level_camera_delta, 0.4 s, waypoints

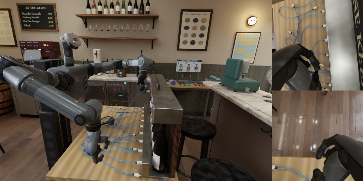R -135 457 549, 38 80 47, -46 60 -65, 11, tips 17 27 107, 26 66 109, 6 43 75, -13 41 67. L 77 307 1015, 25 74 -62, 42 -67 -62, 0, tips 15 -40 106, 25 -57 109, 6 -45 63, -14 -43 56. Base. Camera 636, 1 28 96, 100 -2 0

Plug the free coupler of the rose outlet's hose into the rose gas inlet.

R501501500500500500501t500500500i500500500m500500500r500500499 L516497498499500497500t504491496i499512494m500500500r500501501 B500500500
